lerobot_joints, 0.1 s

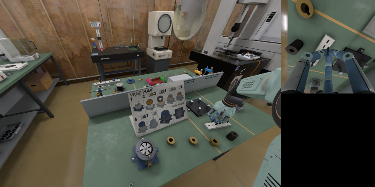R joints 33 15 97 9 54 -49, 418 -267 82, 8 -4 -100, 98 20 7, 3, tips 0 -11 147, 8 5 146, -6 5 145. Torso joints 158. Base. Camera 68 207 571, 79 -3 -62, -3 -100 0
{"j1.pos": 33.3, "j2.pos": 14.8, "j3.pos": 96.9, "j4.pos": 8.5, "j5.pos": 53.8, "j6.pos": -49.0, "grip.pos": 2, "thumb_x.pos": 0.0, "thumb_y.pos": -10.9, "thumb_z.pos": 146.9, "index_x.pos": 7.9, "index_y.pos": 5.4, "index_z.pos": 146.0, "middle_x.pos": -5.9, "middle_y.pos": 5.0, "middle_z.pos": 145.2, "t1.pos": 157.8, "forward.pos": 0.0, "left.pos": 0.0, "turn_left.pos": 0.0}

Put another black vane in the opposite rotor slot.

{"j1.pos": 30.3, "j2.pos": 3.2, "j3.pos": 109.8, "j4.pos": 11.5, "j5.pos": 42.7, "j6.pos": -48.8, "grip.pos": 0, "thumb_x.pos": 0.0, "thumb_y.pos": -1.6, "thumb_z.pos": 142.5, "index_x.pos": 1.9, "index_y.pos": -2.6, "index_z.pos": 140.9, "middle_x.pos": -3.8, "middle_y.pos": -1.0, "middle_z.pos": 143.2, "t1.pos": 157.8, "forward.pos": -0.1, "left.pos": 0.1, "turn_left.pos": 0.0}
